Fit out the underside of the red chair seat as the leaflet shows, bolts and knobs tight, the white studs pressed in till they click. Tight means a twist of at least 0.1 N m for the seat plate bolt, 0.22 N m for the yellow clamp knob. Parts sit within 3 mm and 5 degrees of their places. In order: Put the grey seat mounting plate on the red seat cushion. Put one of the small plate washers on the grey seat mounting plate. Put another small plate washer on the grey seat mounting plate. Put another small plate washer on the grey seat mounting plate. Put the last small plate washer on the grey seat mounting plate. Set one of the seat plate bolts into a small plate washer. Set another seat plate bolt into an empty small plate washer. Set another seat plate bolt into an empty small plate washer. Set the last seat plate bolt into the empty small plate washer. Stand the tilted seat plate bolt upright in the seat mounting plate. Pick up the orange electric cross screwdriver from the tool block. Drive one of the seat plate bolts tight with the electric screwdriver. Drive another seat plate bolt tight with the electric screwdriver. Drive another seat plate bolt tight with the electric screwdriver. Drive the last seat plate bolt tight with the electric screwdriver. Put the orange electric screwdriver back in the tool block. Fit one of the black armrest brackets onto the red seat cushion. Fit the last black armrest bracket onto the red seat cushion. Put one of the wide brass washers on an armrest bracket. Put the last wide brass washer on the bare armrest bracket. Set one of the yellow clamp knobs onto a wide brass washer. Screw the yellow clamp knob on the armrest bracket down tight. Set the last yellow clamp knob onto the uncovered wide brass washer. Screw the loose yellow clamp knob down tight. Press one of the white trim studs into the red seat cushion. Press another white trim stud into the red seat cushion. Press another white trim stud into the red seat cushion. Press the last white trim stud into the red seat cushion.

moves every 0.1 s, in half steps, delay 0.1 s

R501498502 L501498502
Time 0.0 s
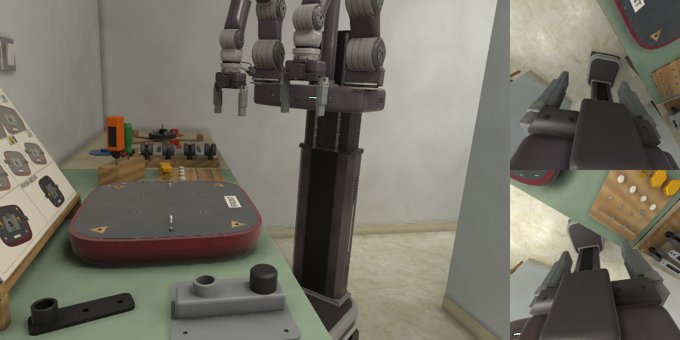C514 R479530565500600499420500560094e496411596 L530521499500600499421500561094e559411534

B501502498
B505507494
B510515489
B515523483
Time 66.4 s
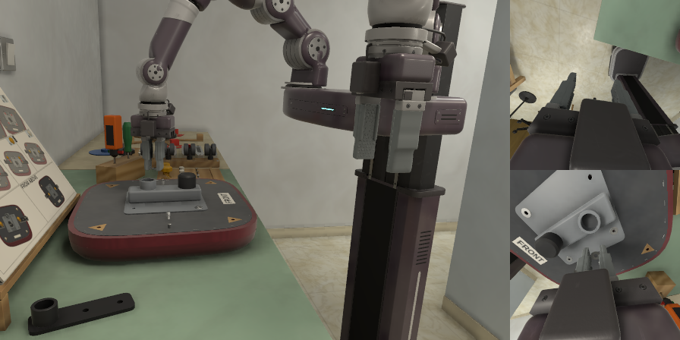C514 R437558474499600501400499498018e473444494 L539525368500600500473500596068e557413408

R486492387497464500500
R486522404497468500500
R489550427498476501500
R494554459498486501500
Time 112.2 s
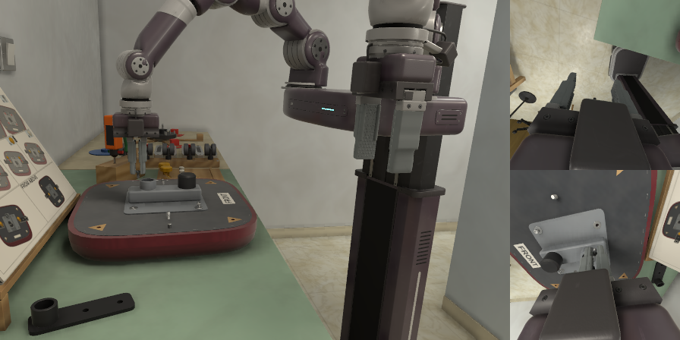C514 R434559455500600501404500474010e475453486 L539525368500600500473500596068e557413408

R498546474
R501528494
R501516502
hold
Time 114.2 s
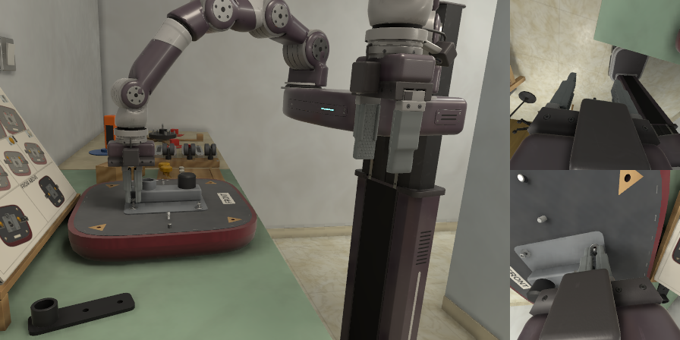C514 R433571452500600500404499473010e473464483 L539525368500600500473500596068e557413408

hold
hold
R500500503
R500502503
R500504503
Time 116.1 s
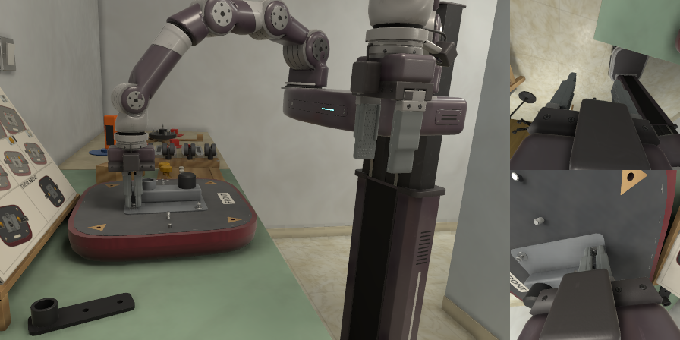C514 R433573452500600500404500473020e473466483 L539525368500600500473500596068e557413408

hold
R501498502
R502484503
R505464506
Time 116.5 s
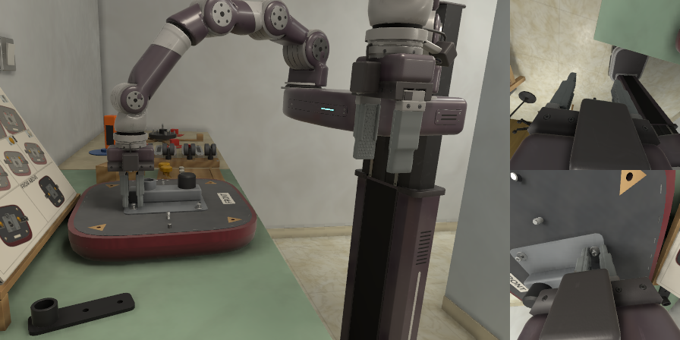C514 R433573452500600500404500473020e473466483 L539525368500600500473500596068e557413408

R512442519500508500500
R521424534500520500503
R536430553500534500500
R550448575502544499500
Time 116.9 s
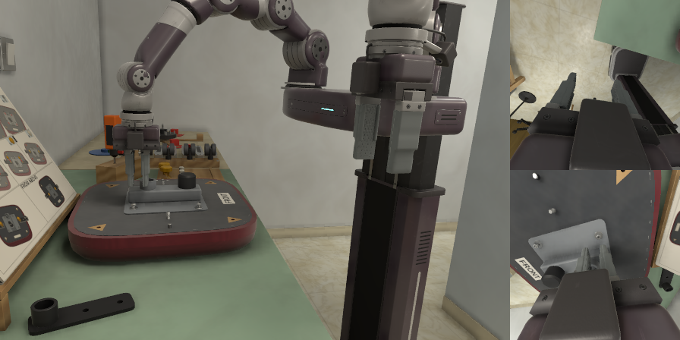C514 R436560457499600499401499483023e475454485 L539525368500600500473500596068e557413408

R560470590502552499500
R563482598502558499500
R566494601502560499500
R566504598502558499500
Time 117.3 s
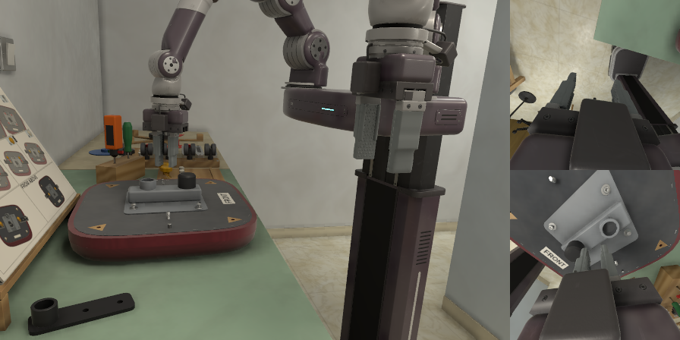C514 R448554475499600500402499522023e480438495 L539525368500600500473500596068e557413408

R558524584500550497500
R544548567500540497500
R530554545502528499500
R517546525500514500500
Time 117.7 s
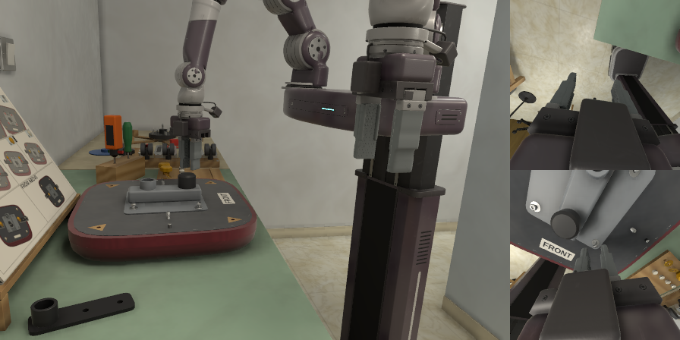C514 R459561492500600500416500554023e480436502 L539525368500600500473500596068e557413408

R507530509
R504518505
hold
hold
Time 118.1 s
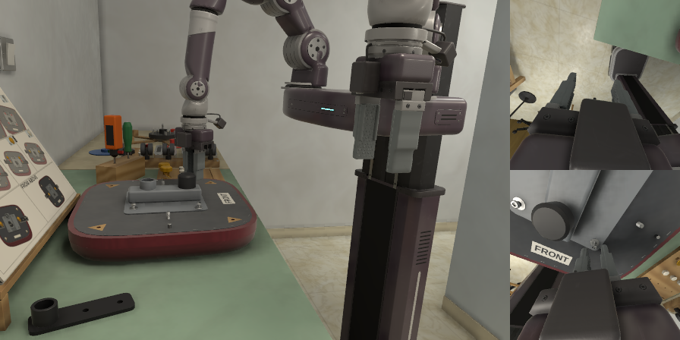C514 R460567493500600500418500557023e477442502 L539525368500600500473500596068e557413408

hold
R501504502500506500500
R501508502500510500500
R503510500500516500500
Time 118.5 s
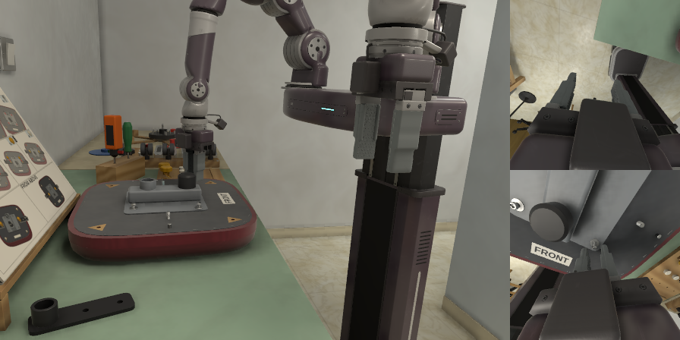C514 R460568493500600500420500560023e477443502 L539525368500600500473500596068e557413408

R503512500501520502500
R503512500500518500500
R501512502500514500500
R501516502
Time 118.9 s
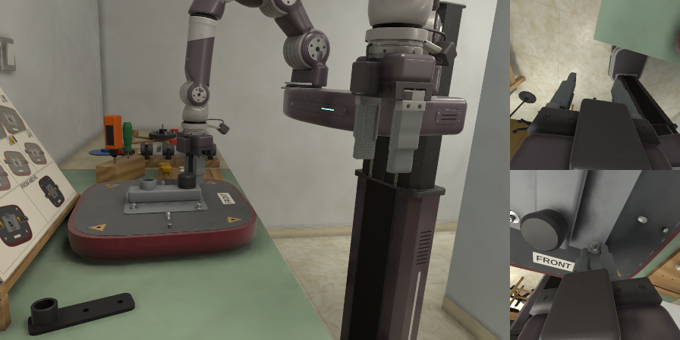C514 R461571493500600500427500569023e476445501 L539525368500600500473500596068e557413408

R502520503
R502512503
R501502502
hold
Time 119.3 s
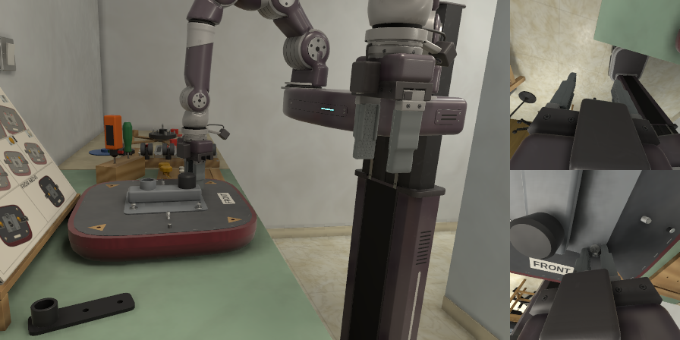C514 R461574493500600500429500570023e475448500 L539525368500600500473500596068e557413408

R501498502500500500497
hold
R501500502500500500497
R501500502
R501498502500500500497
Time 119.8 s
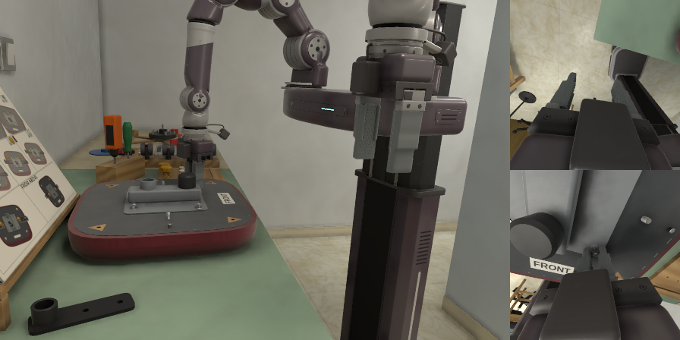C514 R461574493500600500429500570017e475448500 L539525368500600500473500596068e557413408

hold
R501498502500500500497
hold
R501500502498500501497
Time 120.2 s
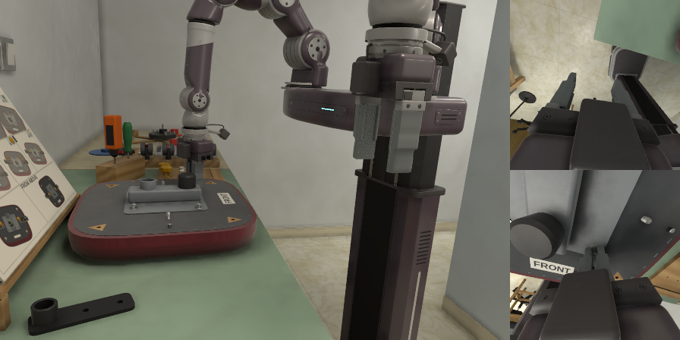C514 R461574493500600500429500570011e475448500 L539525368500600500473500596068e557413408

hold
R501500502500500500500
hold
hold
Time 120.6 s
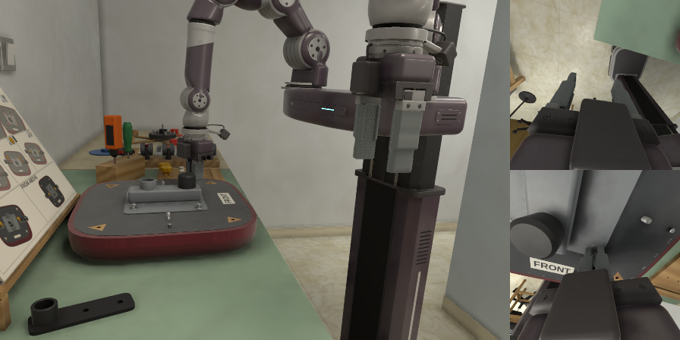C514 R461574493499600500429500570010e475448500 L539525368500600500473500596068e557413408

R501498502
R498496501
R497494500
hold
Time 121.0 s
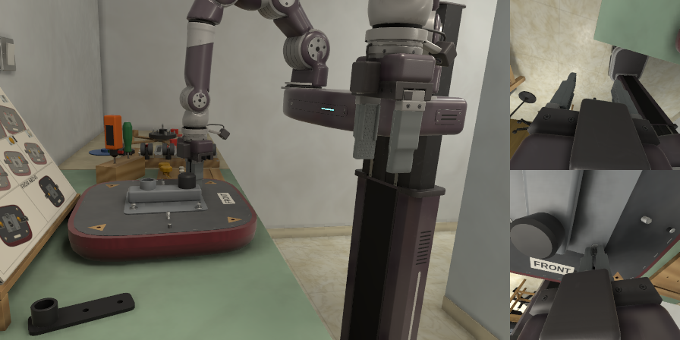C514 R461574493500600500429500570010e475448500 L539525368500600500473500596068e557413408

R496494498
R495494496
R495494496
R498496497
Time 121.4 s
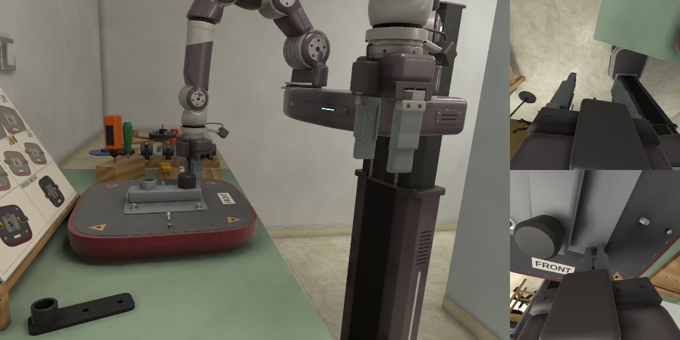C514 R460573492500600500429500570010e475447500 L539525368500600500473500596068e557413408

R498498497
R496498498
hold
R497498500
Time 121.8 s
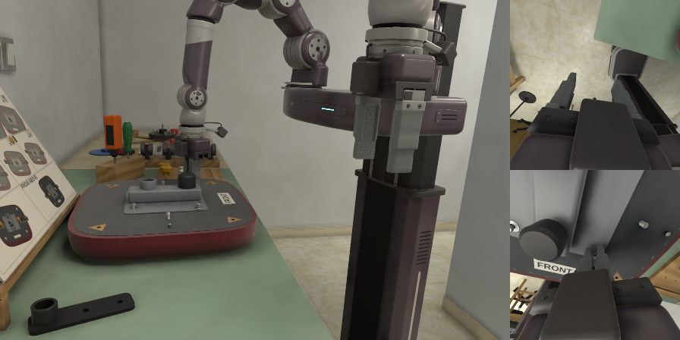C514 R459573492500600500429500570010e475447500 L539525368500600500473500596068e557413408

hold
hold
R502500503
hold
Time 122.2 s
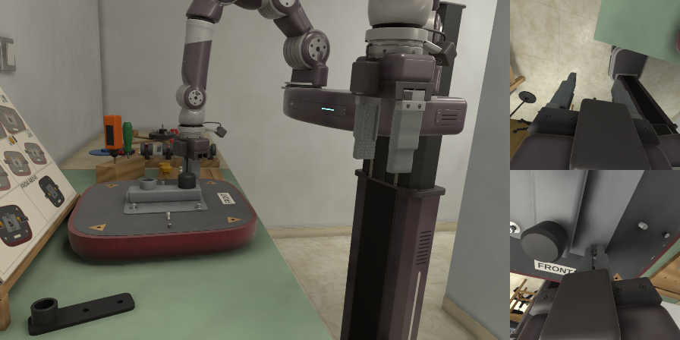C514 R459573491500600500429500570010e475447500 L539525368500600500473500596068e557413408

hold
R502498503
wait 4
R501500502
R501502502
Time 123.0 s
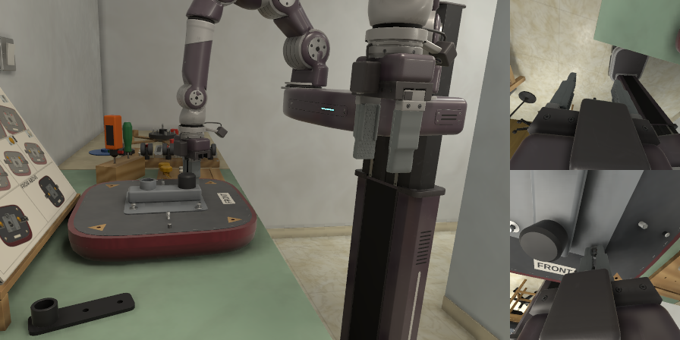C514 R459573492499600500429500570010e475447500 L539525368500600500473500596068e557413408

R501504502
R501504502
R501504502
hold
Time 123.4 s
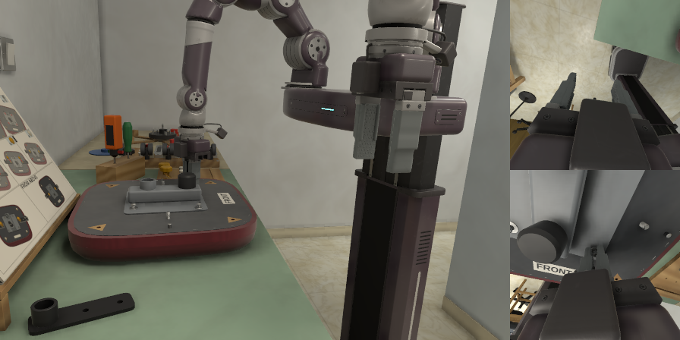C514 R459574492499600500429500570010e475448500 L539525368500600500473500596068e557413408

R501498502
hold
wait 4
R501498502500500500510
hold
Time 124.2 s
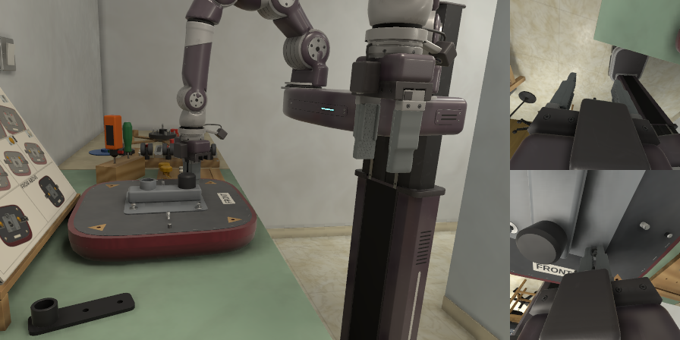C514 R459574492500600500429500570018e475448500 L539525368500600500473500596068e557413408

hold
hold
R501498502
R500482503
R496460505
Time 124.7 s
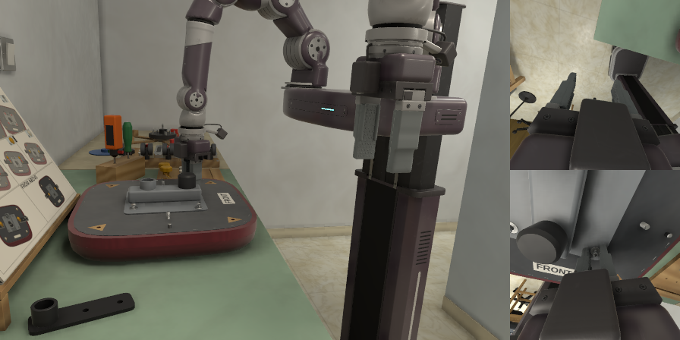C514 R459573492500600500429500570020e475448500 L539525368500600500473500596068e557413408

R487434513500494500500
R476414518500486500500
R472404522500484500500
R470406523500484500500
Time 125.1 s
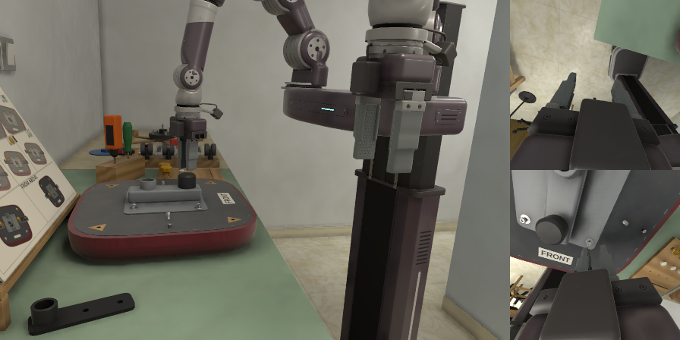C514 R454555495499600500423499564020e480433506 L539525368500600500473500596068e557413408

R475424520500488500500
R483448513502492499500
R491472507
hold
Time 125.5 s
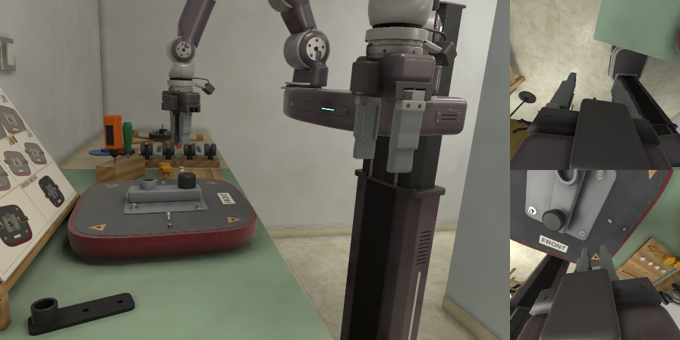C514 R450543497499600500419499559020e484425510 L539525368500600500473500596068e557413408

hold
hold
hold
B502495500
B506484500
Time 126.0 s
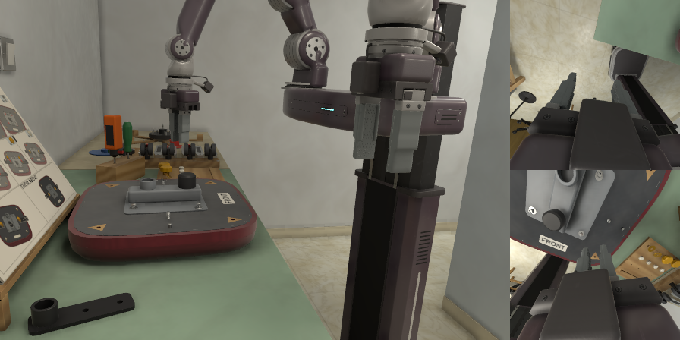C514 R450543497499600500419499559020e484425511 L539525368500600500473500596068e556413409

B511471500
B516459500
B519450500
B521444500
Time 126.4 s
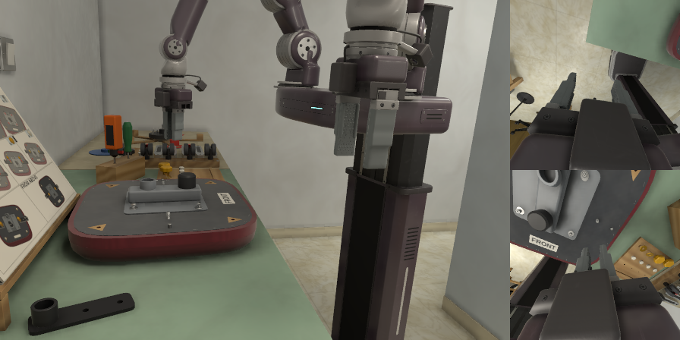C514 R440543508499600500419499559020e471426524 L529525379499600500473500596068e544413422

B522443500
B521445500
B519449500
B516458500
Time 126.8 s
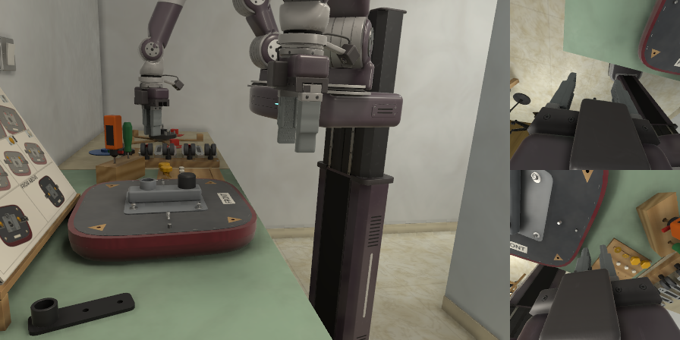C514 R421544527499600500419499559020e454425541 L510525398500600500473500596068e526413439

B512469500
B507482500
hold
hold
